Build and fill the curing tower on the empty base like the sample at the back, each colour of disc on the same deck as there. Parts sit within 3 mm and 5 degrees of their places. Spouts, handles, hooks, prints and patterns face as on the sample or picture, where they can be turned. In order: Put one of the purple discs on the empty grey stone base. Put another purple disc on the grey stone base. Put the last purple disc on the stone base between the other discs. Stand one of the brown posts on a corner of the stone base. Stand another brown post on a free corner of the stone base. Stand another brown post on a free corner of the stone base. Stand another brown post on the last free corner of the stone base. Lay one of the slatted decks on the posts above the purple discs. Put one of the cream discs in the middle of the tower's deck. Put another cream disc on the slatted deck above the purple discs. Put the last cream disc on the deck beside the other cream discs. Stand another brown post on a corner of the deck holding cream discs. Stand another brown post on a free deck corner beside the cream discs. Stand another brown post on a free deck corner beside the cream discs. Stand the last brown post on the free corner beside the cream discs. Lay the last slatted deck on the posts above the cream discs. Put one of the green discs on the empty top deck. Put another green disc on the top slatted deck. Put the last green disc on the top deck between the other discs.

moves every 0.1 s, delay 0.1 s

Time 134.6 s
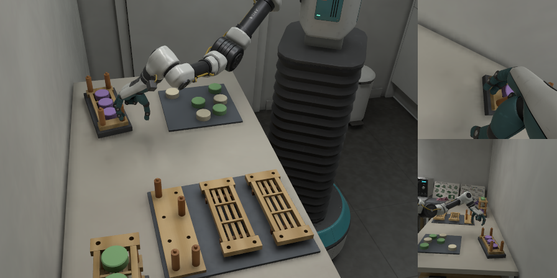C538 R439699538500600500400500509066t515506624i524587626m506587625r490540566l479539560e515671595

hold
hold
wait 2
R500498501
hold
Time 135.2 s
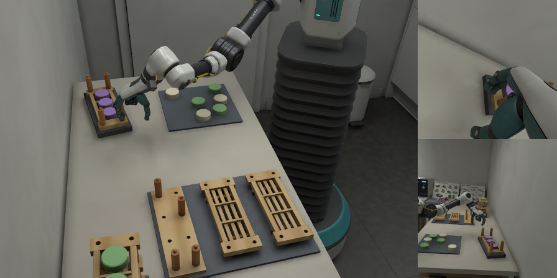C538 R439699538500600500400500509066t515506624i524587626m506587625r490540566l479539560e515671595

hold
hold
B501501501
B505506508
B512516521
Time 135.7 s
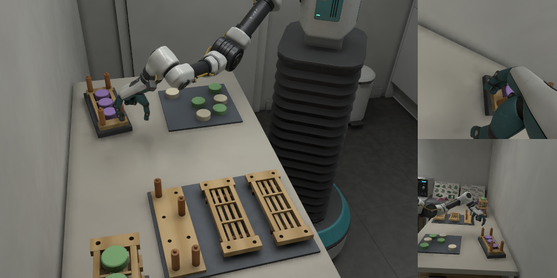C538 R439699537500600500400500508066t515506624i524587626m506587625r490540566l479539560e516671593

B521529536
B529540548
B534547557
B536550561
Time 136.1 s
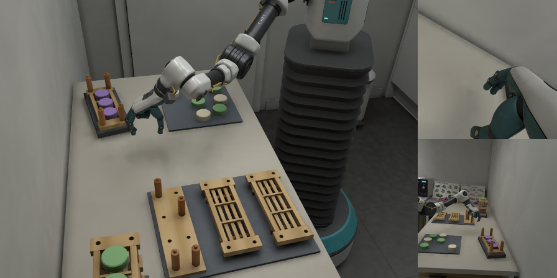C538 R460698506500600500400500497066t515506624i524587626m506587625r490540566l479539560e533671567

B535550562
R497498505500500500500 B532546557
R498497506 B527539549
B521529537
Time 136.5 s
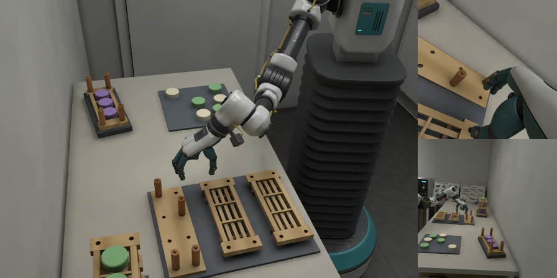C538 R499699463500600500402500480066t515506624i524587626m506587625r490540566l479539560e559671537

B513517523
hold
hold
hold
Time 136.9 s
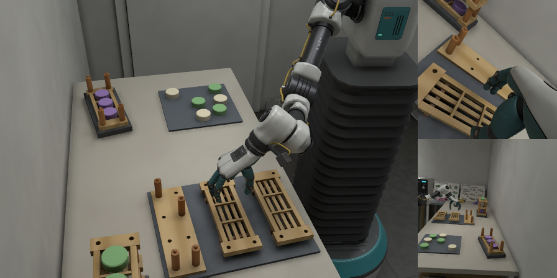C538 R514698451499600500403499474066t515506624i524587626m506587625r490540566l479539560e565671531

hold
hold
hold
hold
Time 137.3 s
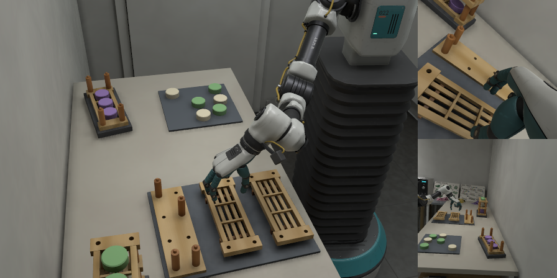C538 R513699451500600500403500474066t515506624i524587626m506587625r490540566l479539560e566671531

hold
hold
R500507501t500490500i500510500m500510500
R501515500t500484499i500512500m500516500
